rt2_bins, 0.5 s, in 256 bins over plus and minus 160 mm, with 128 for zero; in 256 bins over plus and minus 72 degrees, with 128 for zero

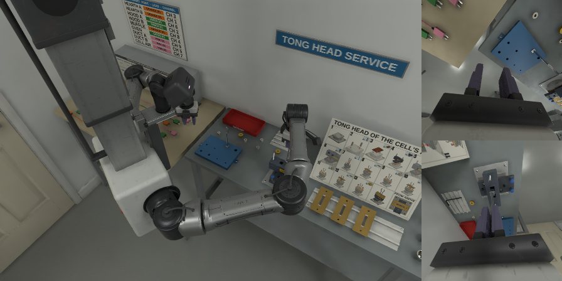R 603 -137 253, 0 0 -100, -90 -44 0, 5. L 333 273 204, 0 0 -100, 83 -56 0, 34. Base. Camera -13 -735 1215, 27 62 -74, 87 -48 -8

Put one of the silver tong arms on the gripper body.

0 128 127 119 127 127 128 255 128 128 128 128 128 128 163 128 128 128
